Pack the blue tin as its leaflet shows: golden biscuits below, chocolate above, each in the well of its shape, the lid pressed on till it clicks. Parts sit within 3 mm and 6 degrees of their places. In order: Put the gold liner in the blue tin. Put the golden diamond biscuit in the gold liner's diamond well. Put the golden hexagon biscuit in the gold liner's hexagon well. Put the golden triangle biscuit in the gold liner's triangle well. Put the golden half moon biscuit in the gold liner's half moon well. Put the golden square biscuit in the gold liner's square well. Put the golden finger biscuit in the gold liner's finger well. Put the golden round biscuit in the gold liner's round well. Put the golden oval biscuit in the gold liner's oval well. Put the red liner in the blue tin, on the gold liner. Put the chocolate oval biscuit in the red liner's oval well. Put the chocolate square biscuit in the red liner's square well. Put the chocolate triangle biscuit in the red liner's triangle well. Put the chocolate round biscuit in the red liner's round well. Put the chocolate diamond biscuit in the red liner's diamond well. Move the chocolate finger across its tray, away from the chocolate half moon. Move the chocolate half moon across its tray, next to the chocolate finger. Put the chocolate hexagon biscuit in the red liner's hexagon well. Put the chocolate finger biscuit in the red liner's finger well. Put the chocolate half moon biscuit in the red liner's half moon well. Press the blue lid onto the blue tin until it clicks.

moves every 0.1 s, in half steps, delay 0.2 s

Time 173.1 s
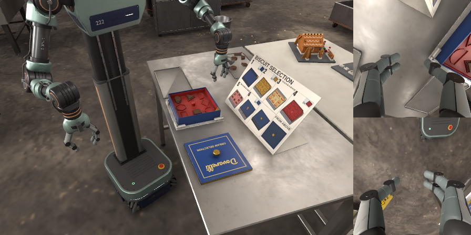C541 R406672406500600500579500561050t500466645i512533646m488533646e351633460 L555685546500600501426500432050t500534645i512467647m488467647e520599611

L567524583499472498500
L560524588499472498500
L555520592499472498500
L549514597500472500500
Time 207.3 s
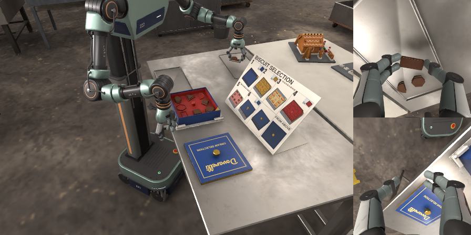C541 R482684432500600500550500586050t500466645i512533646m488533646e411646462 L590696615501600500408500539047t500533645i512470646m488467646e518627648

hold
hold
hold
hold
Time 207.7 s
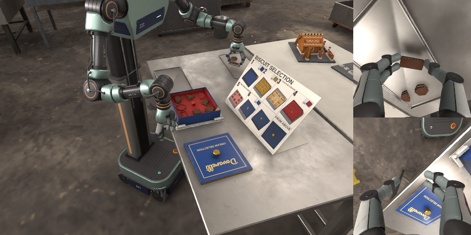C541 R482684432500600500550500586050t500466645i512533646m488533646e411646462 L589699611500600500410500544047t500533645i512470646m488467646e517631644

hold
L498500501
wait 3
L496510502
L496520502
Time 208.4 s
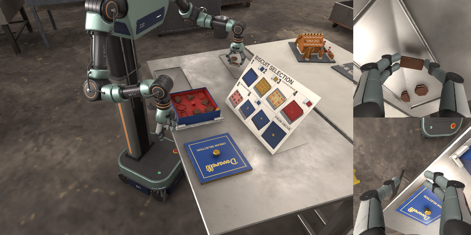C541 R482684432500600500550500586050t500466645i512533646m488533646e411646462 L589699611500600500410500544047t500533645i512470646m488467646e517631644

L498522501
L500516500
L498508501
L498502501t500496500i500502500m500504500
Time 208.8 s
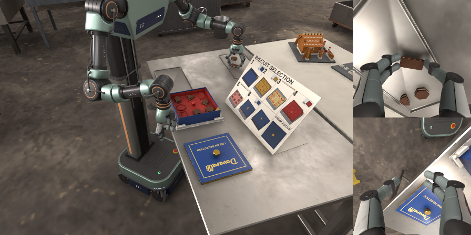C541 R482684432500600500550500586050t500466645i512533646m488533646e411646462 L589703611500600500410500544047t500533645i512470646m488467646e516633643

Lt500499500i500501500m500501500
Lt500501500i500499500m500499500
Lt500502500i500498500m500498500
Lt500503500i500496500m500497500
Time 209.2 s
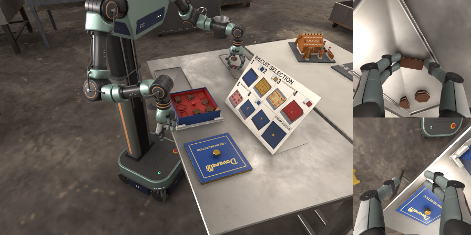C541 R482684432500600500550500586050t500466645i512533646m488533646e411646462 L589705611500600500410500544048t500533646i512469646m488467647e516634642

Lt500504500i500495500m500495500
Lt500506500i500493500m500495500
hold
hold
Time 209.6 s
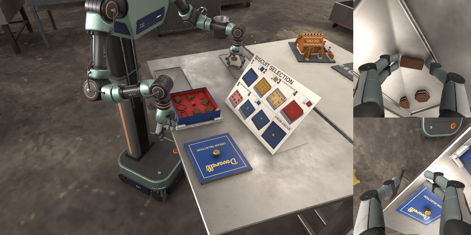C541 R482684432500600500550500586050t500466645i512533646m488533646e411646462 L589705611500600500410500544055t500537646i512465646m488463647e516634642

hold
L498494501
L498474501502496499500
L500454504502488499500
L505454513500468500500
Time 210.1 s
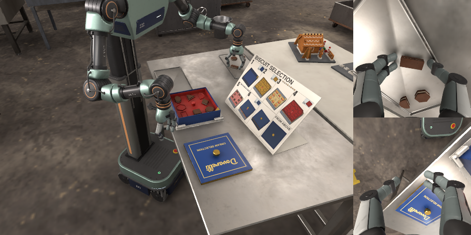C541 R482684432500600500550500586050t500466645i512533646m488533646e411646462 L589704611500600500410500544062t500540646i512461646m488461646e516634642

L510468520498446501500t500496500i500504500m500504500
L513478521498436501500t500488500i500512500m500512500
L514484522500434500500t500488500m500512500
L512488523500434500500t500498500i500501500m500502500
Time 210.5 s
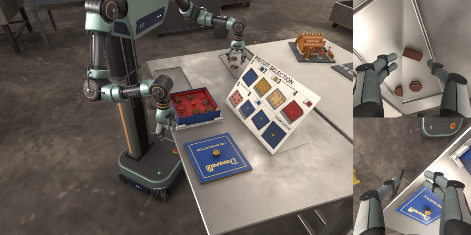C541 R482684432500600500550500586050t500466645i512533646m488533646e411646462 L590696614500600500403500523062t500540646i512462646m488461646e518629647

L511490521500434500500t500494499i500504500m500504500
L512492523500436500500t500498500i500501500m500501500
L514494522500434500500t500494499i500504500m500504500
L513496521499434498500t500499500
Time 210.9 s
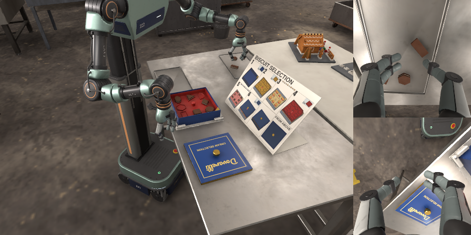C541 R482684432500600500550500586050t500466645i512533646m488533646e411646462 L593694618500600500404500474045t500531646i512469646m488469647e520625649

L511496521500436500500t500497500
L510496524500436500500t500501500
L512496523500434500500
L513498521500436500500
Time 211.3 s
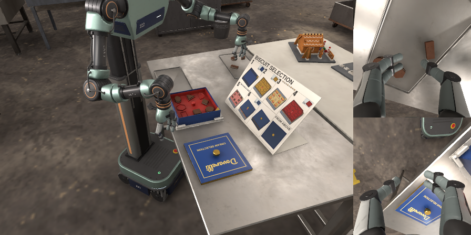C541 R482684432500600500550500586050t500466645i512533646m488533646e411646462 L596693623500600500428500431037t500527645i512473646m488473647e522624649

L512498519502436499500
L511498521502436499500
L511498521500436500500
L513498521499436498500
